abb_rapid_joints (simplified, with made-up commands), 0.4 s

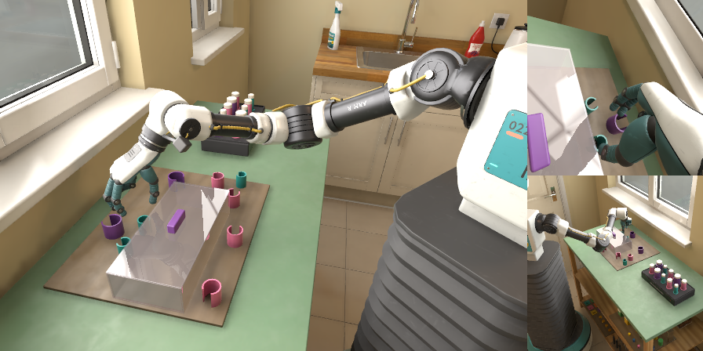R joints 19 52 88 51 -71 1, 505 -530 112, -1 0 -100, 100 -4 -1, 53, tips 15 13 124, 24 81 125, 6 81 126, -10 40 66, -21 39 60. Torso joints 378. Base. Camera 669 129 616, -51 -66 -55, -81 59 5
MoveAbsJ [19.5,52.4,88.3,51.3,-70.5,0.8], v10, fine, tool0;
g_MoveTo 52.8;
Set_thumb [15.0,13.0,124.2];
Set_index [24.0,80.8,125.4];
Set_middle [5.9,80.8,125.6];
Set_ring [-9.8,40.0,65.7];
Set_little [-21.0,39.2,59.8];
Set_torso [377.8];
Set_base [0.0,0.0,0.0];

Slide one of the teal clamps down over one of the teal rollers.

MoveAbsJ [20.7,51.8,87.1,52.4,-71.1,-2.3], v20, fine, tool0;
g_MoveTo 45.9;
Set_thumb [15.0,17.0,124.2];
Set_index [24.0,77.8,125.4];
Set_middle [5.9,77.8,125.6];
Set_ring [-9.9,39.9,65.7];
Set_little [-21.6,39.3,59.2];
Set_base [-0.1,0.0,0.0];
